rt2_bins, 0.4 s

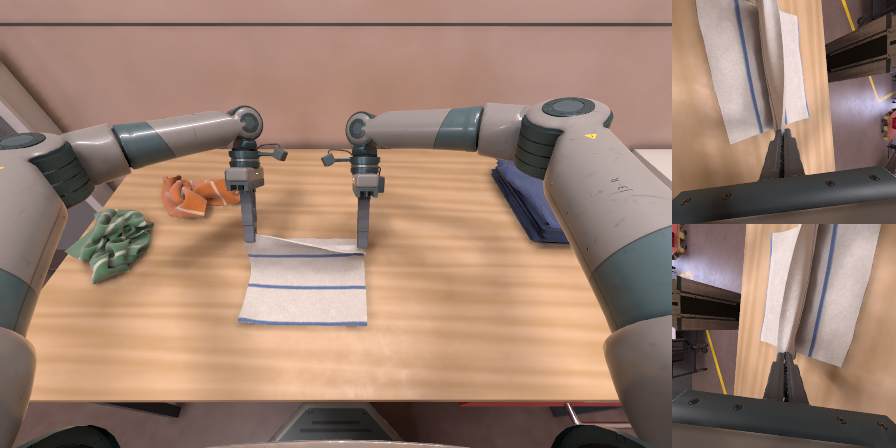R 521 -64 903, -60 1 -80, 80 -1 -60, 3. L 533 207 909, -60 0 -80, -80 1 60, 3. Base. Head 0 50. Camera 134 1 1439, 64 0 -77, 0 -100 0

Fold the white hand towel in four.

0 145 128 105 126 133 130 244 146 127 104 129 135 128 251 128 128 128 128 128
